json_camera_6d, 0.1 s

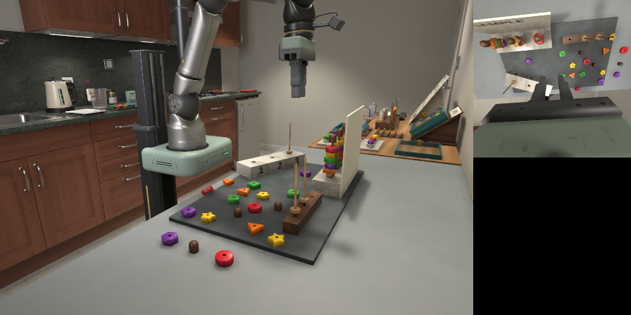R 149 -158 721, 4 97 24, -51 23 -83, 24. Base. Camera 314, -2 -96 -28
{"arm": {"position": [0.149, -0.158, 0.721], "rotation": [0.858, 0.095, -0.505, -0.513, 0.226, -0.828], "gripper": 0.024}, "base": [0.000, 0.000, 0.000]}

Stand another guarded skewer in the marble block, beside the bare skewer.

{"arm": {"position": [0.144, -0.121, 0.682], "rotation": [0.857, 0.079, -0.509, -0.513, 0.221, -0.829], "gripper": 0.024}, "base": [0.000, 0.000, 0.000]}
